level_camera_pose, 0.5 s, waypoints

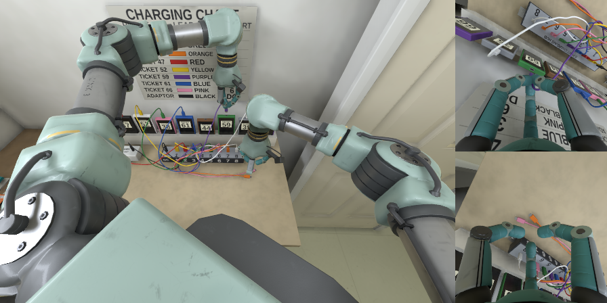R 87 513 365, 0 100 0, -98 0 -22, 23, tips 0 -20 133, 17 10 133, -17 10 132. L -3 389 551, -1 100 3, -54 2 -84, 0, tips 0 8 147, 4 -2 145, -8 -6 147. Base. Head 33 50. Camera 598, 0 77 64, 100 0 0
R522628341500600500402500478023t500500500i500500500m500500500 L499597388499600503446502416000t500500500i500500500m500500500 B500500500 E500500

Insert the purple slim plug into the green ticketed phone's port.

Rt500501499m501499500 L499601388498600502446501416000t500490494i491505494m513509492 E499500
